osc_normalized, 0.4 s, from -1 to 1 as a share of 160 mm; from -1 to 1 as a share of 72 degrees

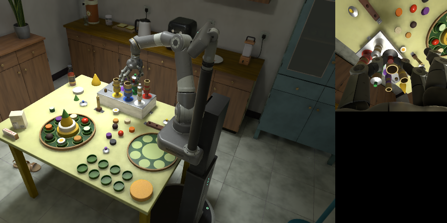R 585 -222 1184, 4 5 -100, 63 78 7, 12, tips 0 -21 175, 30 94 176, 0 15 178, -30 95 176. Base. Camera -352 1101 2133, 35 -72 -60, -87 -49 8

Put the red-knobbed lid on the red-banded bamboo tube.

[-0.038, -0.582, 0.055, -0.004, -0.002, 0.008, 1.00, 0.000, 0.000, 0.000, 0.000, 0.000, 0.000, 0.000, 0.000, 0.000, 0.000, 0.000, 0.000, 0.000, 0.000, 0.000]
